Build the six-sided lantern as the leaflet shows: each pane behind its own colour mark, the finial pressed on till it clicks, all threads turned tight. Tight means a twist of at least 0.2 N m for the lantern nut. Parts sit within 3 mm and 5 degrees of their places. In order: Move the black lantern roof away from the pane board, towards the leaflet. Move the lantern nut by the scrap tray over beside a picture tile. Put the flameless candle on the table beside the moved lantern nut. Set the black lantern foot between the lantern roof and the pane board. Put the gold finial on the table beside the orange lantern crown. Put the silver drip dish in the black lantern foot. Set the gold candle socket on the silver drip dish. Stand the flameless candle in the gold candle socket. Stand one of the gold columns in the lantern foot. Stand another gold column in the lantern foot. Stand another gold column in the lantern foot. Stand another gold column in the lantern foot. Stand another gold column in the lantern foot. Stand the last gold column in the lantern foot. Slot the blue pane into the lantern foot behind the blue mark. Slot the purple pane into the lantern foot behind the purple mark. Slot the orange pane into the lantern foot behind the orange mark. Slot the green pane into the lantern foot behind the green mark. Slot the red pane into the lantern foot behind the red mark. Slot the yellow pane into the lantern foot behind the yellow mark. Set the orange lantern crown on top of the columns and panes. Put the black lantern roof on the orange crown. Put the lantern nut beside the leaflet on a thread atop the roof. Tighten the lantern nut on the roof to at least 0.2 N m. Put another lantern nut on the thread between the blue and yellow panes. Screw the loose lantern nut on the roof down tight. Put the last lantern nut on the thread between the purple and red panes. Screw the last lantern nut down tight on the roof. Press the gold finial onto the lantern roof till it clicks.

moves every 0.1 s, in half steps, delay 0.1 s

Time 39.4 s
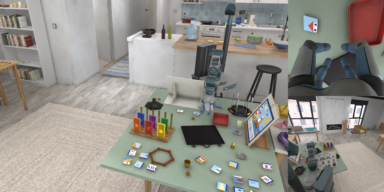C527 R629725625499600500527500404047t500467657i533500657m500533657r467500657e651627686

R605492462
R607492461
R607492461
R607492461
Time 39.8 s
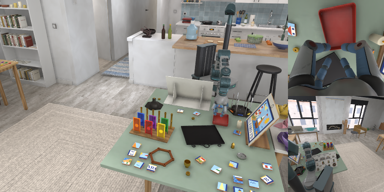C527 R652723617499600500527500404047t500467657i533500657m500533657r467500657e663627681

R605490462
R605490462
R600494465
R589498467
